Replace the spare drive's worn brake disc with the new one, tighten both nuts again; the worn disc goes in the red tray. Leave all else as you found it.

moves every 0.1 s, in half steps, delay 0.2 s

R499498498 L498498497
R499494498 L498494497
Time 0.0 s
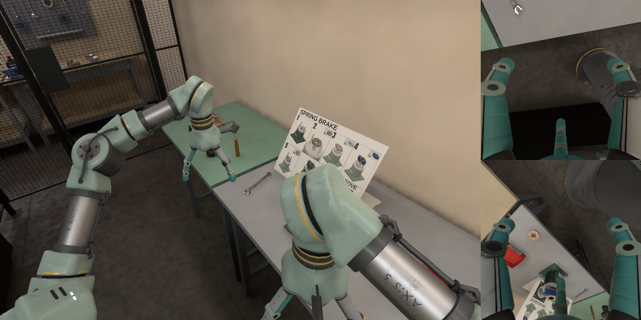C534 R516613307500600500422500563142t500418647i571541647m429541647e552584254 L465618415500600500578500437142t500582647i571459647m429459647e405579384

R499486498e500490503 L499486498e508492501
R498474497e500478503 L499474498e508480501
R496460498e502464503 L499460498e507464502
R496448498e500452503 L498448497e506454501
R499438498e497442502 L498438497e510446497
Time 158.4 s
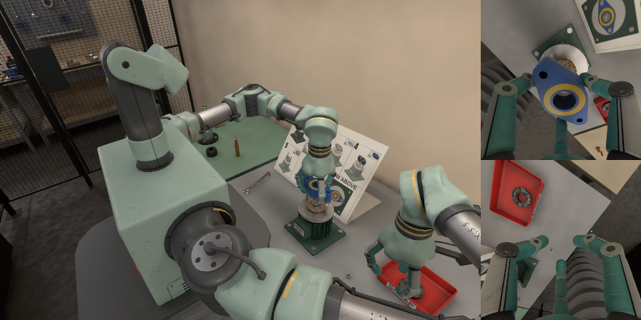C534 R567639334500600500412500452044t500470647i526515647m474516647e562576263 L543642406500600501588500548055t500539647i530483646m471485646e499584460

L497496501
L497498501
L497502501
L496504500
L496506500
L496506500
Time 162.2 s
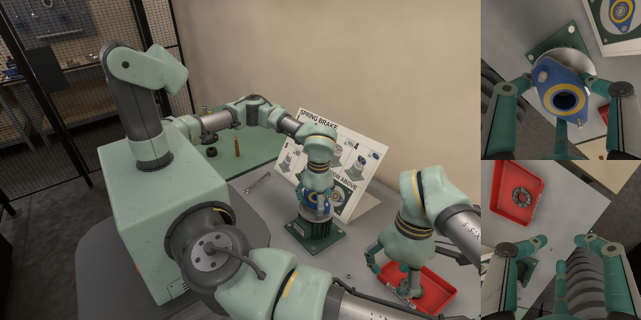C534 R567639334500600500412500452063t500460650i534519650m466520650e562576263 L543655406500600501588500548055t500539647i530483646m471485646e499593460

Rt500472496
Ri512507496
Rt500498499
Rt500499499
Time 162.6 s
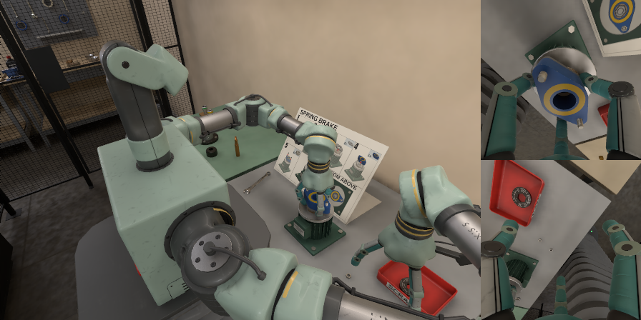C534 R567639334500600500412500452141t500421647i568539648m432540648e562576263 L543655406500600501588500548055t500539647i530483646m471485646e499593460

Rt500498500
R495498501500498500500t500500499i499499500m501499500 L496494500
R492502505500488500500t500501500
R487510511500472500500t500505500i496498500m503498500
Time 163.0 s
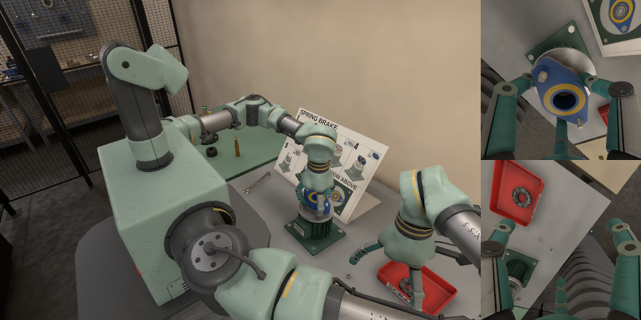C534 R567639334500600500412500452142t500418647i570541646m430541647e562576263 L543655406500600501588500548055t500539647i530483646m471485646e499593460

R479522520500442500500t500505500i495497500m504498500
R470534531501414498500t500509500i492496500m507496500 L496498500t500485496i491509497m504506498
R462546540501390498500t500511500i490494500m509495500 Lt500495499i497504499m501502499
R456552546501376498500t500509500i490494500m509495500 Lt500501500i501500500m499500500
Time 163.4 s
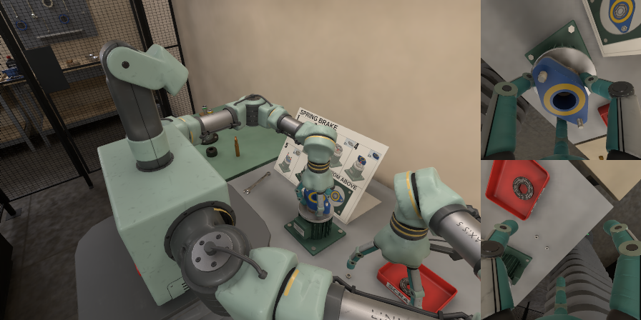C534 R566641336500600500424500435136t500424647i566538647m434538647e563576265 L543655406500600501588499548055t500539647i530483646m471485646e499593460

R454556547500368500500t500507500i490494500m509495499 Lt500502500i502499500m498499500
R455556548500364500500t500505500i490494500m509495499e528504570 L497496501t500500499i501500500m499500500
R455556548500364500500t500505500i490494500m509495500 L497486501t500501500i502500500m498499500
R455556548501364498500t500506500i490494500m510494500 L497472501t500505500i507497500m492495500
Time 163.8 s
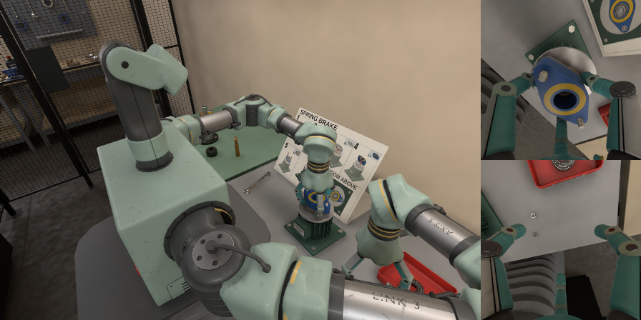C534 R559650343500600500485500401111t500435647i554531647m445532647e567578273 L543655406500600501588499548059t500542647i532482647m470484646e499593460

R454556547501366498500t500507500i490494500m511494500 L497450501497500501500t500514500i514492500m486491500
R454558547501366498500t500508500i489494497m510494500 L497430501t500511500
R454558547500366500500t500509500i489494493m510494496 L497412501t500504499i507495500m492494500
R455560548500368500500t500509500i490494490m510494492 L492404505500496500500t500496500i500499500m499498500
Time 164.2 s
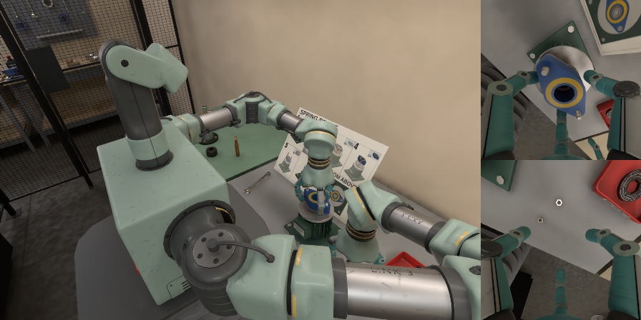C534 R551662352500600500567500425085t500444647i540523646m458525647e572579289 L543648406500600500588500548083t500553647i542476647m459478647e499588460

R461570542500382500500t500508500i489494489m511494489 L477408523500478500500i498501500
R468578534500402500500t500511495i490495492m511494489 L453424547500456500500t500497500i497502500m504502500
R478572522500438500500t500512491i491495495m510494493 L430454575500432500500m502501500
R486554512t500512488i498499498m508495496 L414484590500416500500t500494499i493504499m508504499
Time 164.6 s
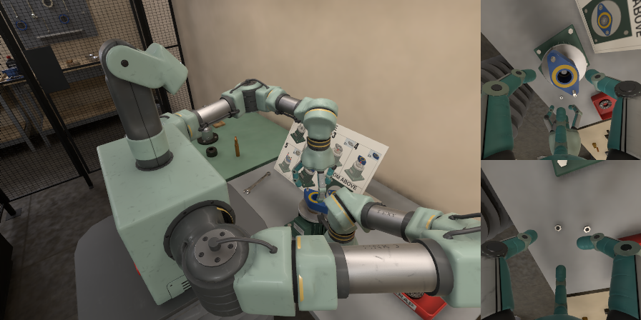C534 R545672358500600500598500480061t500453647i528516636m469518638e574581301 L542635408500600500585500553083t500549647i543475647m457475647e498581461

R493530503t500512490i497498500m503498499 L407504598499406502500t500495500i496503500m504502500
Rt500510494i498499500m503498500 L406512600499404502500t500495500i496503500m504502500
Rt500508497 L406514600499404502500t500495500i496502500m503502500
Rt500505499 L406512600500404500500t500498500i497501500e382542565
